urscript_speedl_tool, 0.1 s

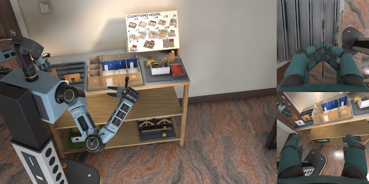R -151 1036 1217, -35 54 77, 93 32 20, 112, tips 19 -66 131, 19 66 131, -19 66 131, -19 -66 131. L -706 1154 1616, 33 94 4, 12 0 -99, 0, tips 19 7 129, 19 -6 130, -19 -6 128, -19 7 129. Base. Camera 1307, -3 65 76, 100 4 0

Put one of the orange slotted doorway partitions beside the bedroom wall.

speedl(in_tool([0.000, 0.000, 0.000, 0.00, 0.00, 0.00]), a=5) # right
rq_move(0) # right
set_thumb([0.000, 0.000, 0.000]) # right
set_index([0.000, 0.000, 0.000]) # right
set_middle([0.000, 0.000, 0.000]) # right
set_ring([0.000, 0.000, 0.000]) # right
speedl(in_tool([0.109, -0.045, -0.125, 0.15, 0.00, -0.41]), a=5) # left
rq_move(255) # left
set_thumb([0.000, 0.000, 0.000]) # left
set_index([0.000, 0.000, 0.000]) # left
set_middle([0.000, 0.000, 0.000]) # left
set_ring([0.000, 0.000, 0.000]) # left
set_base([0.000, 0.000, 0.00])
